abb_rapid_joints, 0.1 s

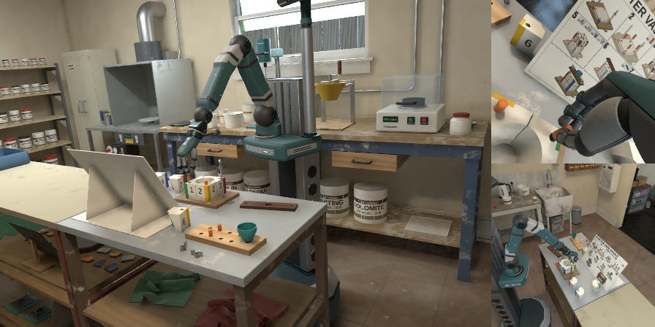R joints -10 16 127 0 -2, 538 94 943, 0 -2 -100, 98 19 0, 3, tips 16 36 124, 24 54 125, 6 55 125. Torso joints 612. Base. Camera 1182 1421 1346, -55 -79 -26, -81 59 -8
MoveAbsJ [-9.5,16.0,126.8,0.1,-1.8], vmax, fine, tool0;
g_MoveTo 3.5;
Set_thumb [15.7,36.1,124.0];
Set_index [23.9,53.6,124.7];
Set_middle [6.5,55.4,125.4];
Set_torso [612.0];
Set_base [0.0,0.0,0.0];

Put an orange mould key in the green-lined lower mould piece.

MoveAbsJ [-9.3,16.1,126.6,0.4,-2.0], vmax, fine, tool0;
g_MoveTo 0.0;
Set_thumb [14.7,40.1,123.0];
Set_index [23.6,51.9,124.0];
Set_middle [6.3,51.4,123.4];
